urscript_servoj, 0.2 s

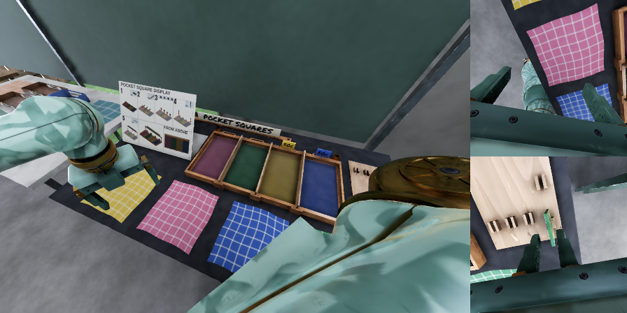R joints 66 143 -125 106 117 -31 8, -61 -624 898, 8 -10 -99, -83 -56 -1, 24. L joints 99 22 -92 101 126 -108 114, 440 52 1032, 0 0 -100, 0 -100 0, 110. Torso joints 354. Base. Head -35 48. Camera 125 -46 1388, 55 -38 -74, -58 -82 0
servoj([1.1484, 2.4975, -2.1803, 1.8566, 2.0442, -0.5461, 0.1481]) # right
rq_move(199) # right
servoj([1.7224, 0.3800, -1.6029, 1.7700, 2.2077, -1.8779, 1.9898]) # left
rq_move(0) # left
set_torso([0.354])
set_base([0.000, 0.000, 0.0000])
set_head([-0.6129, 0.8389])

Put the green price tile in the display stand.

servoj([1.1427, 2.4411, -2.2201, 1.8197, 2.0814, -0.4872, 0.1016]) # right
servoj([1.7271, 0.3789, -1.6023, 1.7701, 2.2123, -1.8799, 1.9916]) # left
set_torso([0.352])
set_base([0.000, 0.000, 0.0004])
